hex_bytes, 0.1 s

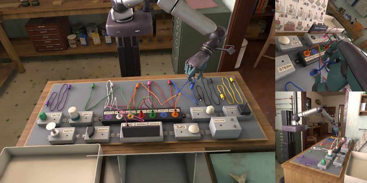R 226 644 748, -16 97 -20, -78 -24 -57, 22, tips 16 21 107, 17 72 108, 6 44 74, -10 40 66, -21 39 60. Base. Camera 1708, -4 68 73, 100 6 0

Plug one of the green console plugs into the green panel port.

7D47528568118B3963DAD80080080080080080080E7FC802800800800800800800800800800
